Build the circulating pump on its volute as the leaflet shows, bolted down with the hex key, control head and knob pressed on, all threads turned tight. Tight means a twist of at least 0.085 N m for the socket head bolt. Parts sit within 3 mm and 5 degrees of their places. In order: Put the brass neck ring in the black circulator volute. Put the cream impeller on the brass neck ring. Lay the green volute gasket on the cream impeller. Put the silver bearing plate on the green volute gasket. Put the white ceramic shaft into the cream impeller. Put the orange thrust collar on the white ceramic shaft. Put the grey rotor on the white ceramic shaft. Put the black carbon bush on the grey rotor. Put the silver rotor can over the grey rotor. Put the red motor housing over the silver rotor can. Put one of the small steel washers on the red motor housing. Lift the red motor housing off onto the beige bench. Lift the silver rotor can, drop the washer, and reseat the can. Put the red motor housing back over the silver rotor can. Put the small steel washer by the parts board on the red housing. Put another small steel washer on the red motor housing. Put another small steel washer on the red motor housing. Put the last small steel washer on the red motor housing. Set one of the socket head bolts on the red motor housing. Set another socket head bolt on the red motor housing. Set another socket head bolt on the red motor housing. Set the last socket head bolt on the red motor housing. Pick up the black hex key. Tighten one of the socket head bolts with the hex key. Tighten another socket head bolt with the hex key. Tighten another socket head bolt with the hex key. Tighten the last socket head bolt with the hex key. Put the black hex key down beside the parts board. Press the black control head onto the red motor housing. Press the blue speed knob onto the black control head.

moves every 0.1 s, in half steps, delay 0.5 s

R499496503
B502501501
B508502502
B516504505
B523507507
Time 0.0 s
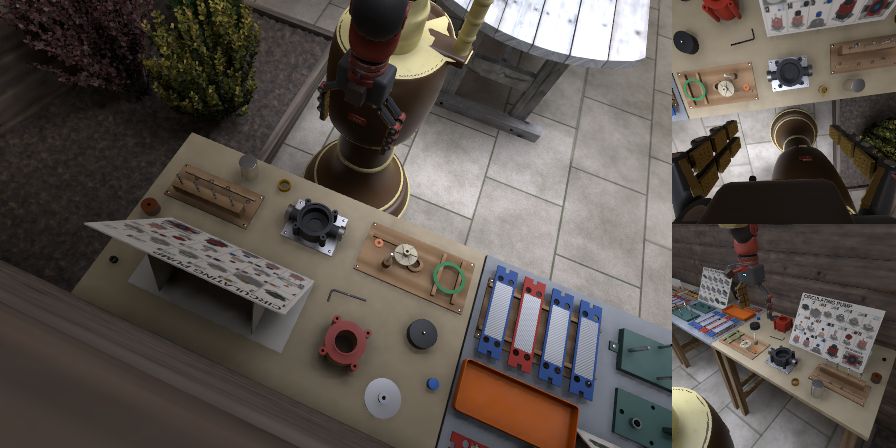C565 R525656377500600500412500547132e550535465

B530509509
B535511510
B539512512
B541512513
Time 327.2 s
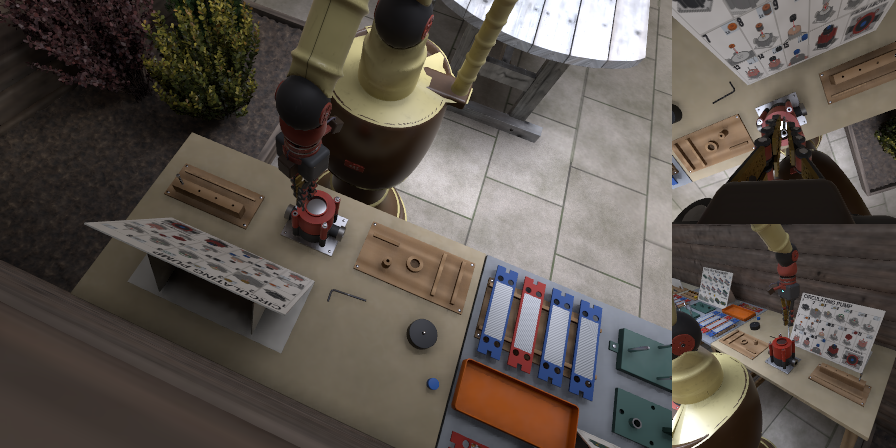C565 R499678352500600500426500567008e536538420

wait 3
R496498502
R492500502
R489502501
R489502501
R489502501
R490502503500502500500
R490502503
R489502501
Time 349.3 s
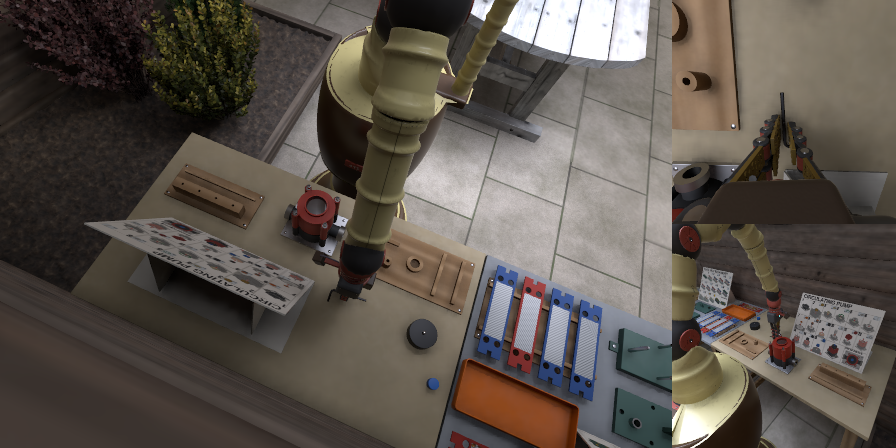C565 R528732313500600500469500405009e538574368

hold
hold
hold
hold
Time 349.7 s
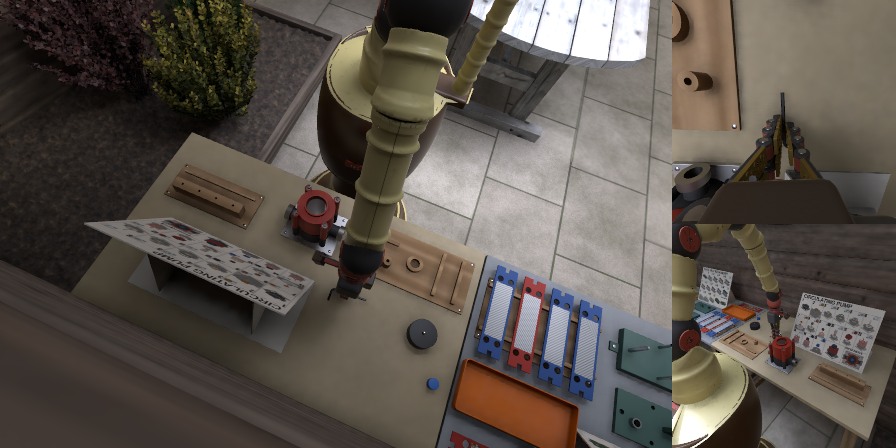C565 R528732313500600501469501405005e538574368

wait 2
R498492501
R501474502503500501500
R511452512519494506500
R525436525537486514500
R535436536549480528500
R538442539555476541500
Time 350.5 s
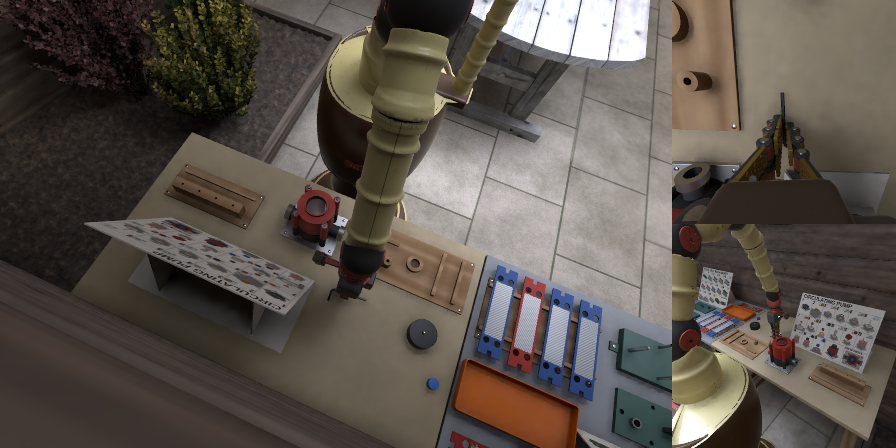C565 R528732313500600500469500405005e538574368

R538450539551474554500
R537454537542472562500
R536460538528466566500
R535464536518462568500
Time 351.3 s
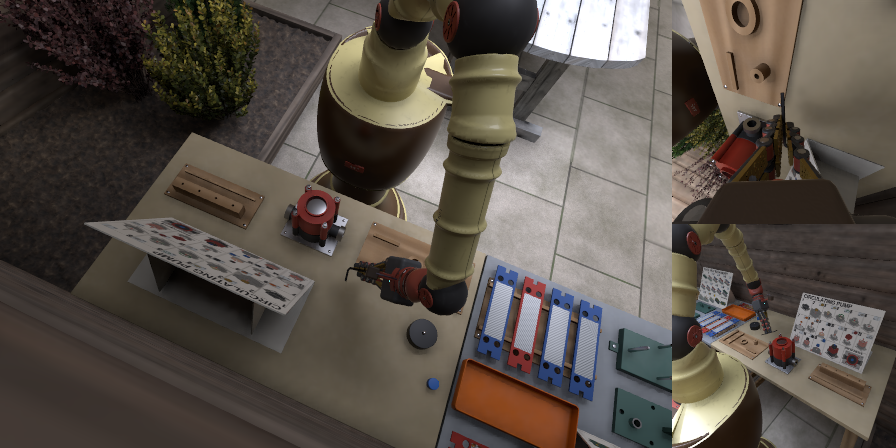C565 R539714322458581541481536409005e560577362

R534488525471440544500
R534494525468438537500
R533498523465436528500
R533502523466436520500
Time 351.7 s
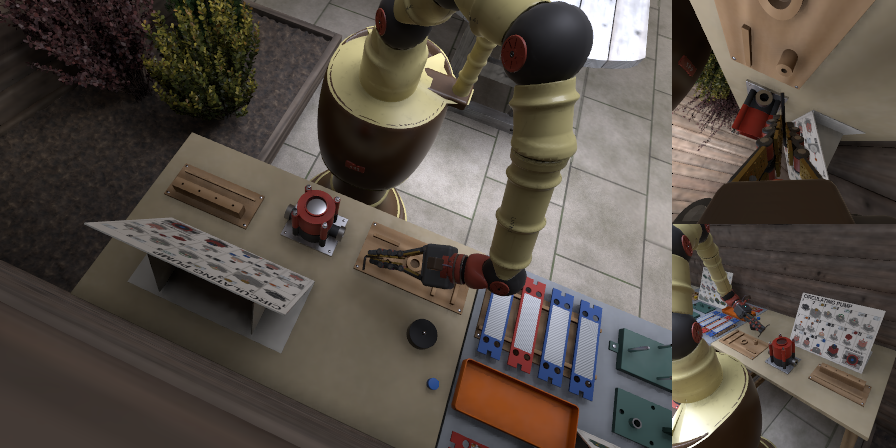C565 R546708328417550525492535406005e583584363

R528504519472442510500
R523508517478452505500
R515506512485466501500
R509504509489478501500
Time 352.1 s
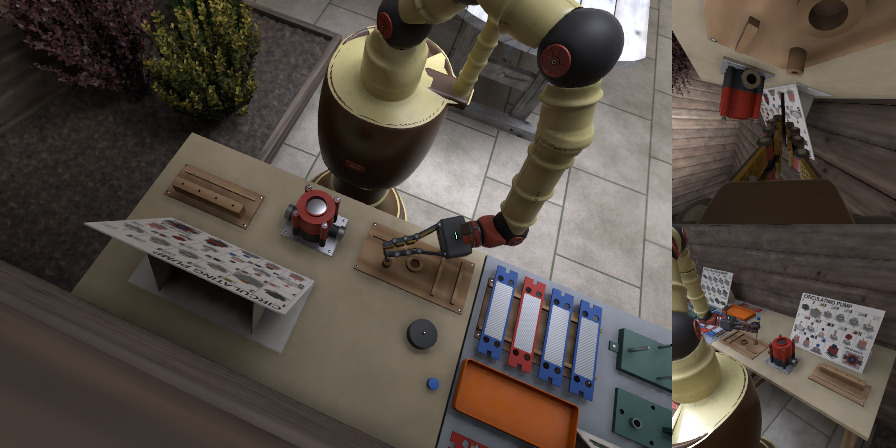C565 R553706333404520480524518405005e601592373

hold
hold
hold
hold
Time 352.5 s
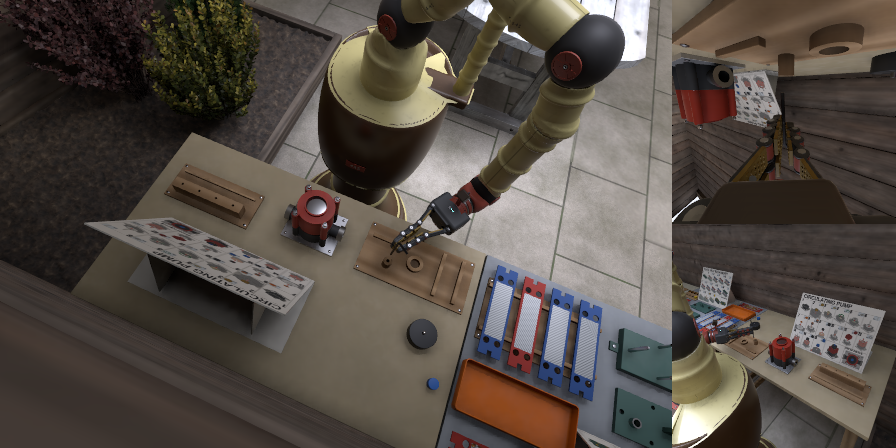C565 R559707337420503441559503420005e611600382

hold
hold
hold
hold
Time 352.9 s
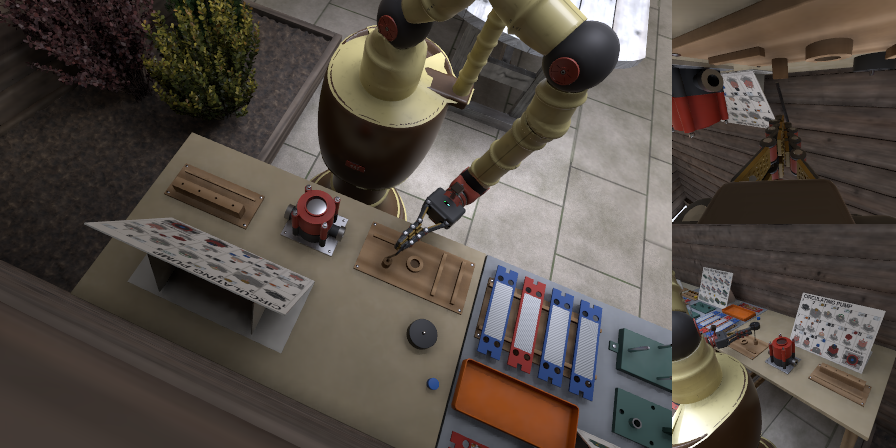C565 R560708337426500433567500426000e612604383

hold
R496492497504508500513
R492488493509518500500
R486490482518536495500
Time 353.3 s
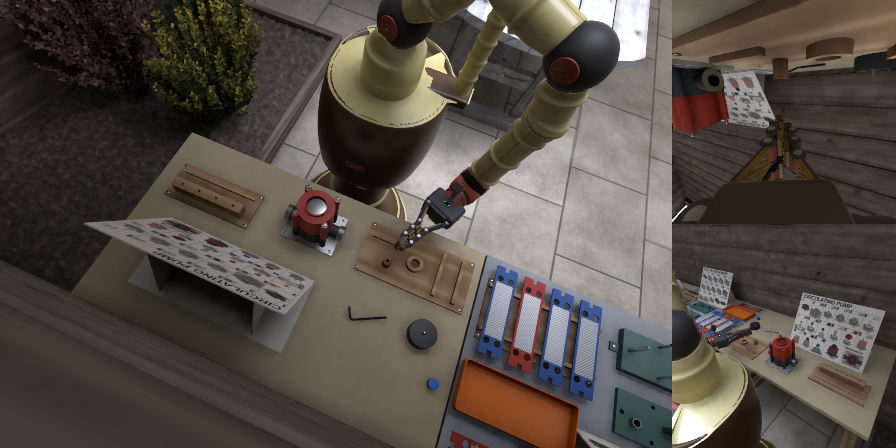C565 R560708337426500433567500426000e612604383

R482500474529550491500
R479506464536560483500
R476512463539562475500
R475516461539560466500
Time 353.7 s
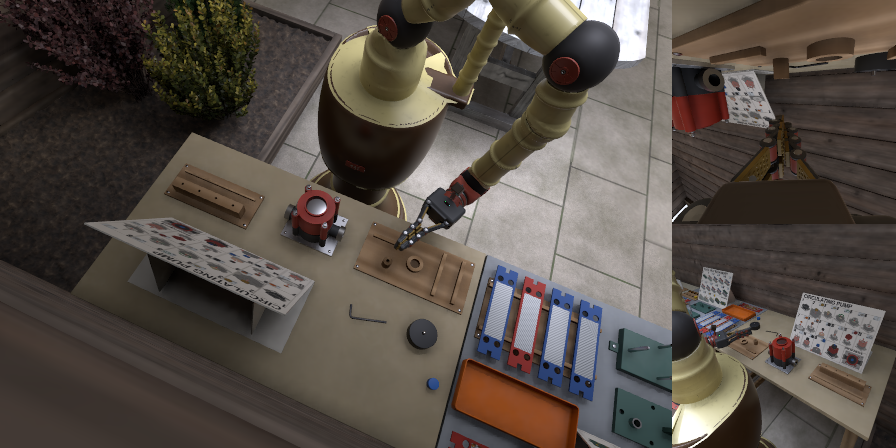C565 R560708337424501435565501424000e612603383

R475518461535556459500
R475520461530552450500
R476520458524548442500
R477522456516544435500
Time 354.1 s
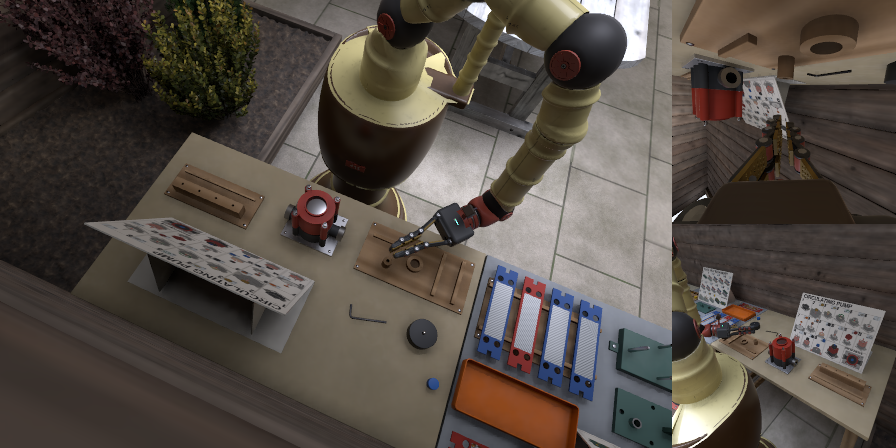C565 R557708332408515463538514409010e606595375

R476522454506540434500
R475522452493534431500
R476524450481528429500
R476522447469524433500
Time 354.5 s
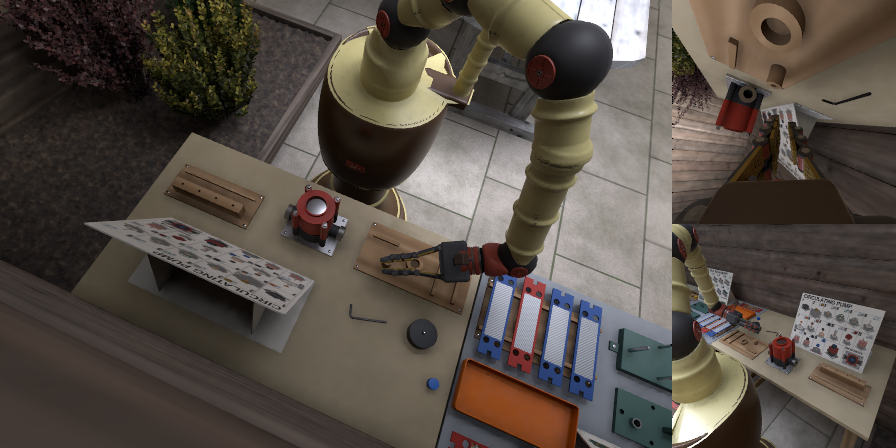C565 R552713323411545510506532406013e591590363

R477522449459522440500
R478518453455518454500
R480514463457512466500
R489508474466508479500
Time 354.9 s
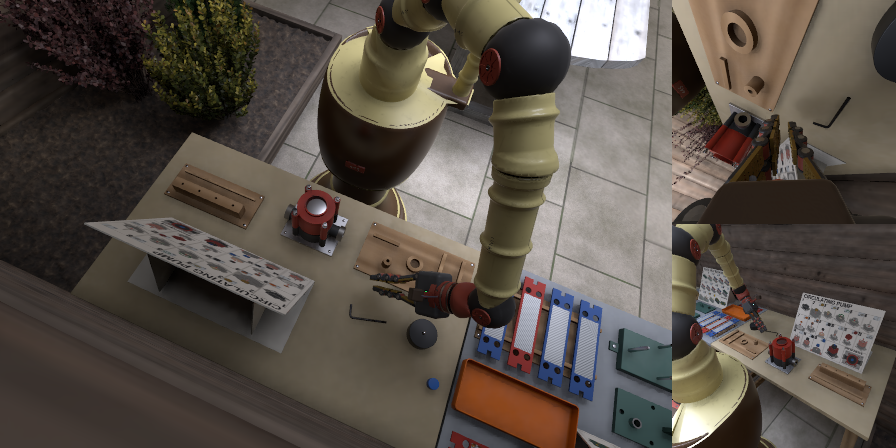C565 R547719313447577535495538408013e570584357

R493504488478506489500
R498500496
R498498501
hold
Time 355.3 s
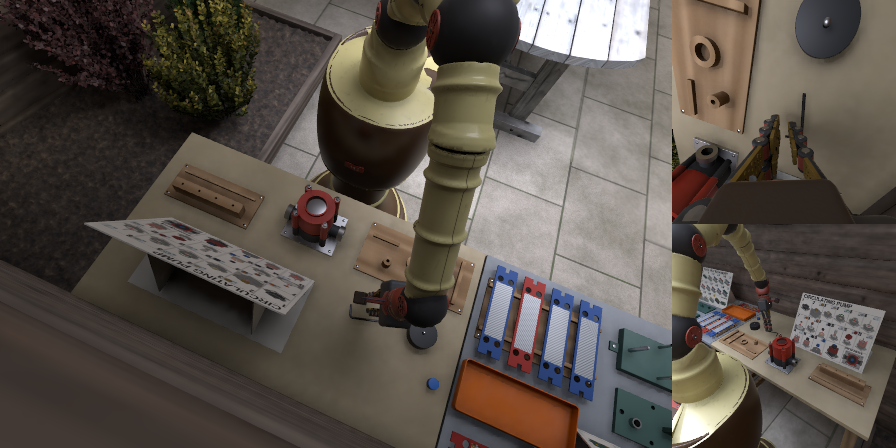C565 R543724301489598517492516402013e550577360

hold
hold
hold
R498496505
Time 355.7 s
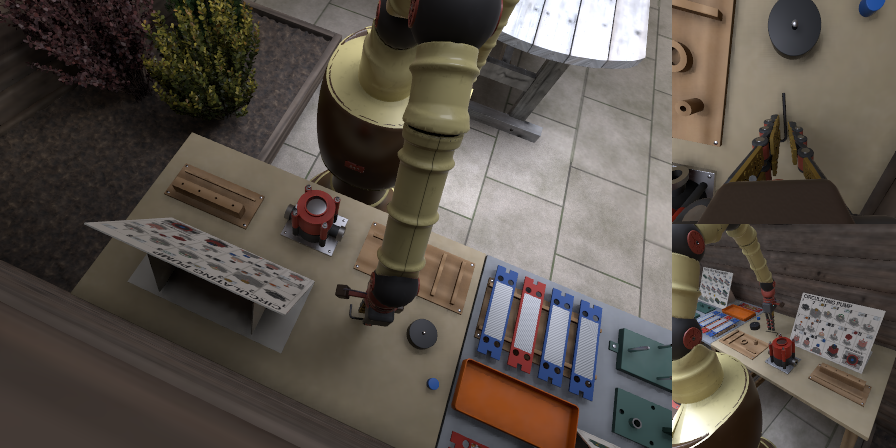C565 R541725297500600500488500401013e545574363

hold
R500496504
hold
hold
hold
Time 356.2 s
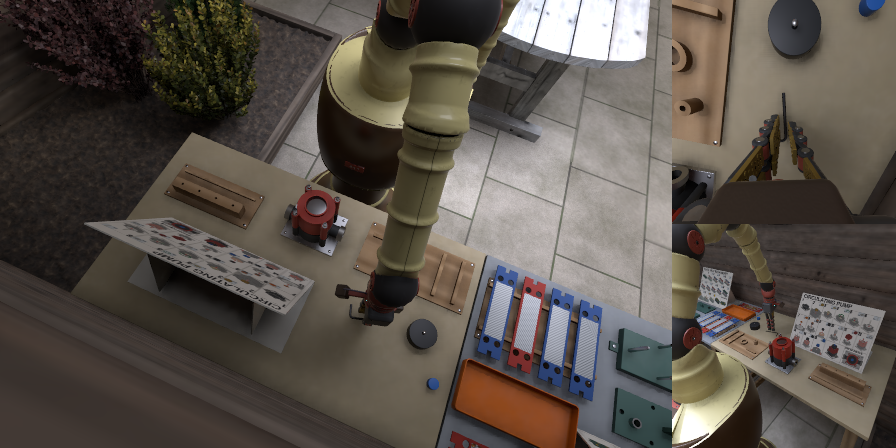C565 R541725297500600500488500401013e545574364

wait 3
R496512500
R493526499497500499500
R493532499
R497524499
R499516503
R499510503
